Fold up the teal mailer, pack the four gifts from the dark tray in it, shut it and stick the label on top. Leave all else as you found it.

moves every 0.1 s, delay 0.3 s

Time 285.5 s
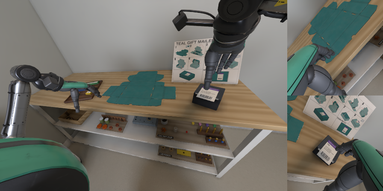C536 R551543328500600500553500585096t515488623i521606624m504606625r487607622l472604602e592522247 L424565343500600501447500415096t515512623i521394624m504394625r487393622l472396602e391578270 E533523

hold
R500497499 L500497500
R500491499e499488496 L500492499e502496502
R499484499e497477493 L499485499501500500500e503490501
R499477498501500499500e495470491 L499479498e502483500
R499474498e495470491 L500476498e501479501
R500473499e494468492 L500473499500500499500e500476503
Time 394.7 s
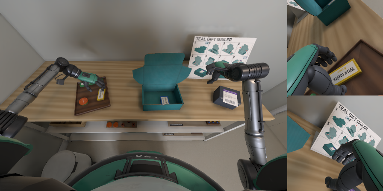C554 R591592351507597525526474593045t515517624i521577626m505577625r487577621l472579609e589597245 L420628357500600499401500488061t515491625i520415625m504415625r487415622l473413609e396571276 E502550

L503502492
L506505485500499500500
L505509487
L502512495
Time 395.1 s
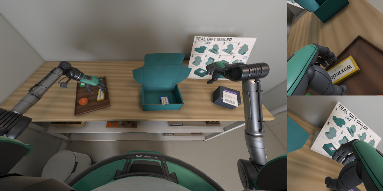C554 R591592351507597525526474593045t515517624i521577626m505577625r487577621l472579609e589597245 L420629357500600500401500488061t515491625i520415625m504415625r487415622l473413609e395571275 E502550

L500514499
L500514500
L500509500
hold
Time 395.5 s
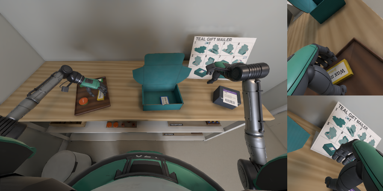C553 R591592351507597525526474593045t515517624i521577626m505577625r487577621l472579609e589597245 L421632353500600500401500487061t515491625i520415625m504415625r487415622l473413609e394572272 E502550

hold
Lt500495500i501505500m500505500r500505500l500507500
Lt500489500i501511500m500511500r500511500l500511500
L500501500t500497500i500501500m500501500r500505500l499505500
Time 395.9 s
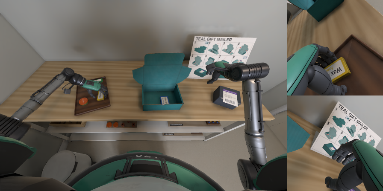C554 R591592351507597525526474593045t515517624i521577626m505577625r487577621l472579609e588597245 L421636353500600500401499487061t515491624i520415625m504415625r487415622l473413609e395573273 E502550

Lt500490500i500502500m500501500r500504500l499502500
Lt501485498i499505499m500501499r500503500l500502500
Lt501484498
L500490500t501487498i500507499m500505499r500503500l500503500
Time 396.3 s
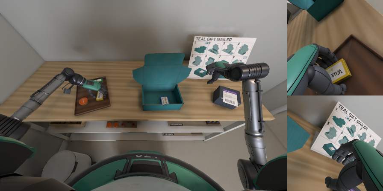C554 R591592351507597525526474593045t515517624i521577626m505577625r487577621l472579609e588597245 L421636353499600500401499487051t515488625i521422625m504422625r487423622l473421609e395573273 E502550

L500469500t500489498i500506499m500504500r500503499l500504500
L499462501i500507499m500504500
L500477500
hold
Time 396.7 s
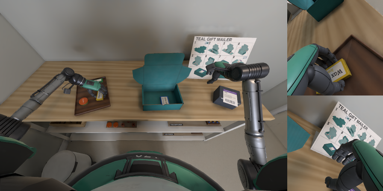C554 R591592351507597525526474593045t515517624i521577626m505577625r487577621l472579609e589597245 L421633353499600499401499487041t516480624i521424625m504423624r487424622l473424609e393572272 E502550

hold
hold
hold
L525491493500501500500
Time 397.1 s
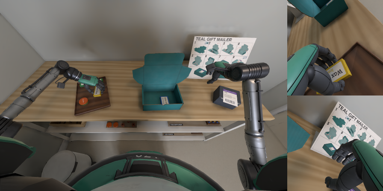C553 R591592351507597525526474593045t515517624i521577626m505577625r487577621l472579609e588597245 L421625353500600500401500487041t516480624i521424625m504424625r487424621l473426609e392570272 E502550

L550483486500502500500
L562479482500502500500e498501495
L561479482500502500500e501501500
L561479482500502499500e505503504
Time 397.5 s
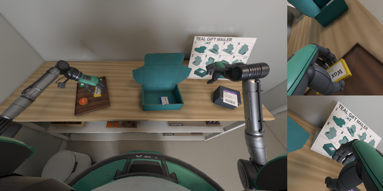C554 R591592351507597525526474593045t515517624i521577626m505577625r487577621l472579609e589597245 L425624352500600500401500487041t516480624i521424625m504424625r487425621l473427609e392571271 E502550

L561479483500502499500
L563482486500502499500
L564486490500502500500
L566493496500502500500
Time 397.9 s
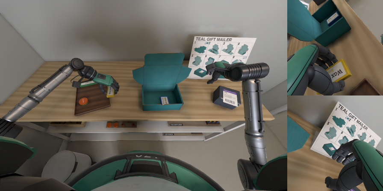C554 R591592351507597525526474593045t515517624i521577626m505577625r487577621l472579609e588597245 L454615344500600500400500491041t516480624i521424625m504424625r487425621l473426609e394572272 E502550

L567498501500502500500
L567502505500502499500
L566503507501502499500
L563504507501502499500
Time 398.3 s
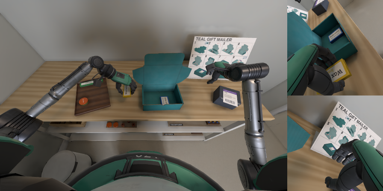C554 R591592351507597525526474593045t515517624i521577626m505577625r487577621l472579609e588597245 L481610341499600499400499494041t516480624i521424625m504424625r487425621l473426609e407577282 E502550

L556507504
L534523498500501500500t499489498
L511541491
L498551487
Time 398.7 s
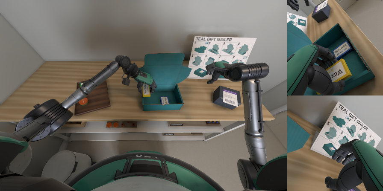C554 R591592351507597525526474593045t515517624i521577626m505577625r487577621l472579609e588597245 L505611343500600500400500496041t516480624i521424625m504424625r487425621l473426609e422579290 E502550

L497549486
L498536492
L500522497
L500509500
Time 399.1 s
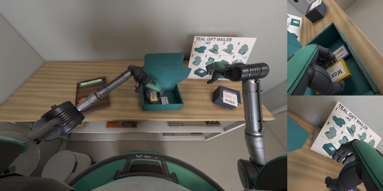C554 R591592351507597525526474593045t515517624i521577626m505577625r487577621l472579609e588597245 L514626341499600499400499497040t515480624i521424625m504424625r487424621l473426609e429583288 E502550

hold
hold
hold
Lt499495499i500503500m500502500r500501500
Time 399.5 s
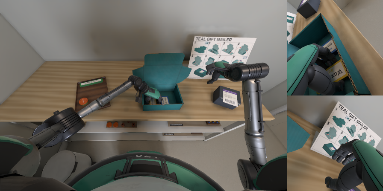C554 R591592351507597525526474593045t515517624i521577626m505577625r487577621l472579609e588597245 L514637338500600499400500497041t515480624i521424625m504424625r487424621l473426609e429586284 E502550

L500499501t501500500i500501500m500501500r500501500
L500498501t500501500i500499500m500499500r500499500l500499500
L500498500t500501500i500498500m500498500r500498500l500498500
Li500499500
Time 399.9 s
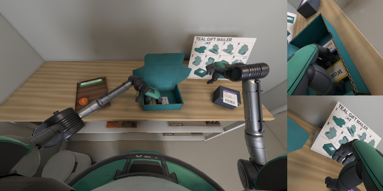C554 R591592351507597525526474593045t515517624i521577626m505577625r487577621l472579609e588597245 L514637338500600500400500497041t515481624i521424625m504424625r487424622l473426609e429587284 E502550

L500494500r500499500
L500470500m500501500
L499445500
L489441500500496500500t500501500l500495500
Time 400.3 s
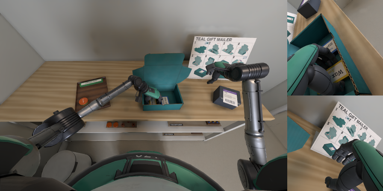C554 R591592351507597525526474593045t515517624i521577626m505577625r487577621l472579609e588597245 L514636339500600500400500497044t515482624i521423625m504422625r487423622l473425609e429586285 E502550

L476452500500488500500
L458473500499476500500t500502500
L446491501499467500500m500499500
L442498501499464500500
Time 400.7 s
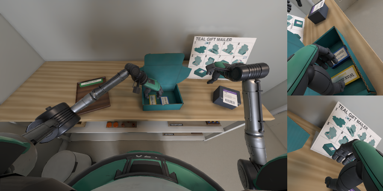C554 R591592351507597525526474593045t515517624i521577626m505577625r487577621l472579609e588597245 L511616339500600500400500493044t515482624i521423625m504423625r487423622l473422609e425583287 E502550

L443497501499465501500
L443496504499465501500
L441497509499465501500e466486472
L439500517499469501500e472485478
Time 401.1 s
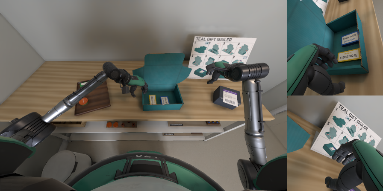C554 R591592351507597525526474593045t515517624i521577626m505577625r487577621l472579609e589597245 L489611339501600500414501449046t515484624i521423625m504423625r487423622l473420609e408582277 E502550

L439504525500474501500e480487485
L442507532500479501500e487490492
L444507537500482500500
L445507538500484500500
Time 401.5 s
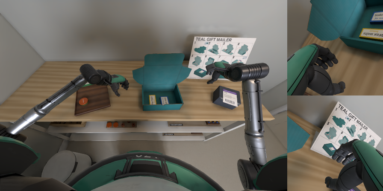C553 R591592351507597525526474593045t515517624i521577626m505577625r487577621l472579609e589597245 L461610346500600500450500413046t515484624i521423625m504422625r487423622l473420609e391575264 E502550

L445507536500484501500
L444507536500484501500
L444507537500483501500
L444507537500483501500
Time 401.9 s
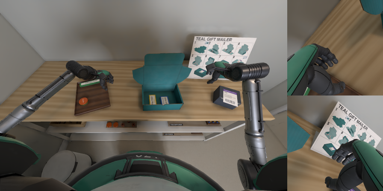C554 R591592351507597525526474593045t515517624i521577626m505577625r487577621l472579609e588597245 L440613359501600500471500404046t515484624i521423625m504422625r487423622l473420609e389573264 E502550

L445506537500484500500
L444507538501484500500
L447511536501483501500
L465528524500479501500
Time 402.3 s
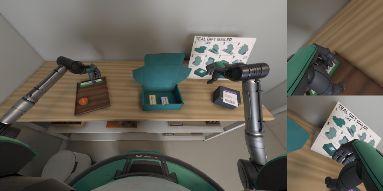C554 R591592351507597525526474593045t515517624i521577626m505577625r487577621l472579609e589597245 L416615374500600499495499400046t515484624i521423625m504422625r487423622l473420609e391572268 E502550

L486541510500477501500
L499532502500484502500
L502512500
L502501500501499501500
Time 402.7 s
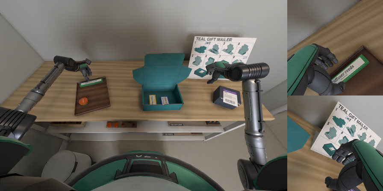C554 R591592351507597525526474593045t515517624i521577626m505577625r487577621l472579609e589597245 L398624386501600499523499403046t515484624i521423625m504422625r487423622l473420609e398572278 E502550

hold
hold
L498506500500499500500
L496512500
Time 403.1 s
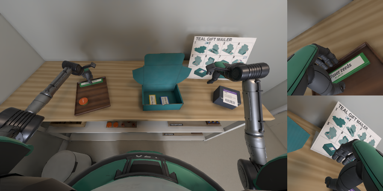C554 R591592351507597525526474593045t515517624i521577626m505577625r487577621l472579609e588597245 L398629387500600500532500405046t515484624i521423625m504422625r487423622l473420609e401575279 E502550

L497516500500499500500
L499516500
L501511500
Lm500498501
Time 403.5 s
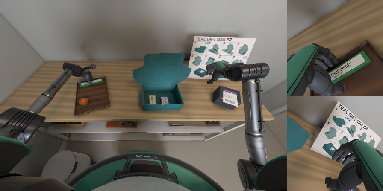C554 R591592351507597525526474593045t515517624i521577626m505577625r487577621l472579609e588597245 L396633387500600500534500406046t515484624i521423625m504422625r487423622l473420609e403576279 E502550

Lm500497502
hold
Lt500498501i500502501m500500502r500503500l500504500
L500505497t500492500i500508500m500505501r500508500l500509500
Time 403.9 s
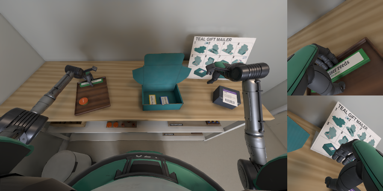C553 R591592351507597525526474593045t515517624i521577626m505577625r487577621l472579609e588597245 L396635387500600501534501406044t515484624i521423625m504425624r487423622l473420609e403577279 E502550

L501505496t500498500i500502500m500499501r500506500l500507500
L501503497t500494499i500503499m500501500r500506500l500506500
Lt501489498i500504499m500503499r500504500l500504500
L500502499t501487498i500506499m500505499
L500502499
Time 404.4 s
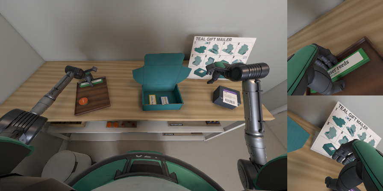C553 R591592351507597525526474593045t515517624i521577626m505577625r487577621l472579609e588597245 L397635387500600501534501406037t515480624i521428625m504428625r487429622l473427609e403577279 E502550

Lt500492499i500505500m500503500r501502499l500502500
Li500506500m500503500l500502500
Li500507499l500502500
Lt500491498i500508498m501505499l500503500
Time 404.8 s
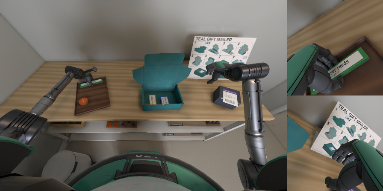C554 R591592351507597525526474593045t515517624i521577626m505577625r487577621l472579609e588597245 L397635386500600501534501406026t516472623i521430625m504430624r487431622l473431609e403577278 E502550

Lr500501500
L500498499i500507499
L500480499499500500500
L500462500
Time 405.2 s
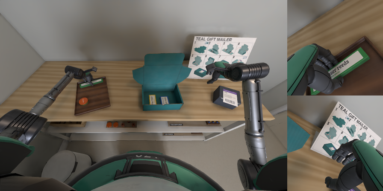C554 R591592351507597525526474593045t515517624i521577626m505577625r487577621l472579609e588597245 L397635386500600501534501406025t516472624i521431625m504432625r488432621l473434609e403577278 E502550

L500468500
L500487499
hold
hold
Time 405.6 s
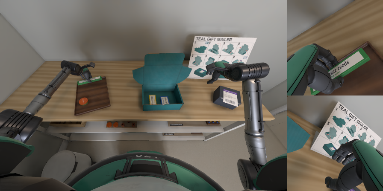C554 R591592351507597525526474593045t515517624i521577626m505577625r487577621l472579609e589597245 L397625386500600500534500406025t516472624i521432625m504432625r488432621l473435609e400575278 E502550

hold
hold
L522494486500502500500e492501489
L544489472500503500500e487504479
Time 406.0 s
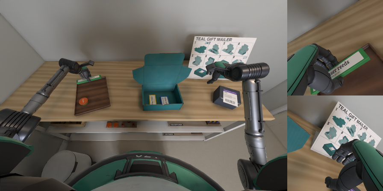C554 R591592351507597525526474593045t515517624i521577626m505577625r487577621l472579609e589597245 L397625386500600500534500406025t516472624i521432625m504432625r488432621l473435609e400575277 E502550

L555488465500504500500
L555488464499504500500
L555488465499504500500
L555488465499504499500
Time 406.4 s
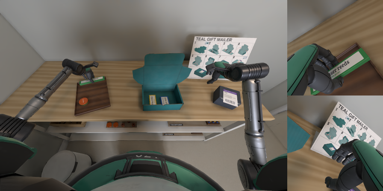C554 R591592351507597525526474593045t515517624i521577626m505577625r487577621l472579609e589597245 L409622379500600500531500405025t516472624i521432625m504432625r488432621l473435609e397575273 E502550

L555488465499504499500
L555488465499505500500
L555487465500505500500
L555487464499504499500t501489497e512510503
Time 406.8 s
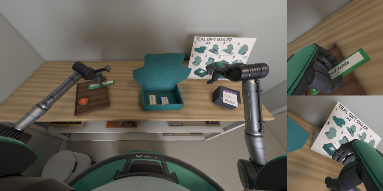C554 R591592351507597525526474593045t515517624i521577626m505577625r487577621l472579609e588597245 L431617364500600500526500403025t516472624i521432625m504432625r488432621l473435609e395578266 E502550

L556488466499504499500e516511507
L558489469499504500500e524513512
L561492477500505500500
L564495487500505500500
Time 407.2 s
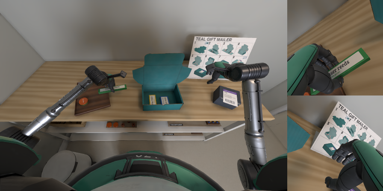C554 R591592351507597525526474593045t515517624i521577626m505577625r487577621l472579609e588597245 L454612349500600500520500402025t516472624i521432625m504432625r488432621l473435609e399582266 E502550

L565499498499505500500
L565502506499505500500
L565503509500505500500
L566503509500504499500e551497522
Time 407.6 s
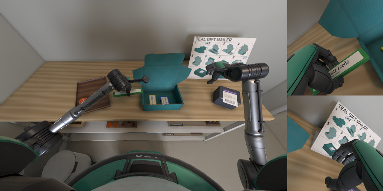C553 R591592351507597525526474593045t515517624i521577626m505577625r487577621l472579609e589597245 L484610342500600500513500401025t516472624i521432625m504432625r488432621l473435609e418590275 E502550

L567501509500504499500
L565501509501504499500
L549510509501504499500
L529525509
